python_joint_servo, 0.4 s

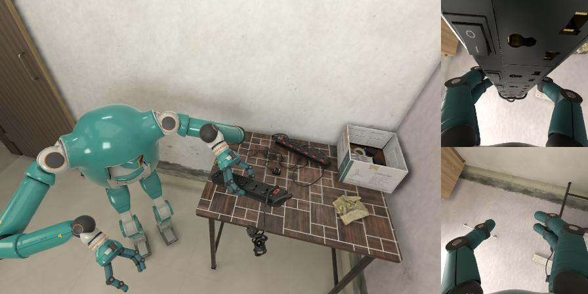R joints 67 62 -39 129 28 -64 -62, 578 -113 106, 77 36 -52, -59 72 -38, 66, tips 0 -42 146, 12 41 147, -12 41 147. L joints 64 71 2 130 43 -101 -28, 568 342 287, 84 18 -51, -28 95 -13, 62, tips 0 39 145, 12 -39 146, -12 -40 146. Torso joints 354. Camera 977 -9 972, -63 37 -68, 51 86 0
right.servo_j([1.162, 1.087, -0.677, 2.259, 0.485, -1.119, -1.088])
right.gripper.move(0.066)
right.move_thumb(0.000, -0.042, 0.146)
right.move_index(0.012, 0.041, 0.147)
right.move_middle(-0.012, 0.041, 0.147)
left.servo_j([1.121, 1.246, 0.038, 2.273, 0.753, -1.757, -0.492])
left.gripper.move(0.062)
left.move_thumb(0.000, 0.039, 0.145)
left.move_index(0.012, -0.039, 0.146)
left.move_middle(-0.012, -0.040, 0.146)
torso.move(0.354)

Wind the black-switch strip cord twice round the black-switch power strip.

right.servo_j([1.161, 1.087, -0.677, 2.259, 0.484, -1.120, -1.088])
left.servo_j([1.122, 1.190, 0.263, 2.183, 0.996, -1.693, -0.513])
left.gripper.move(0.047)
left.move_thumb(0.000, 0.009, 0.136)
left.move_index(0.012, -0.013, 0.141)
left.move_middle(-0.012, -0.015, 0.141)
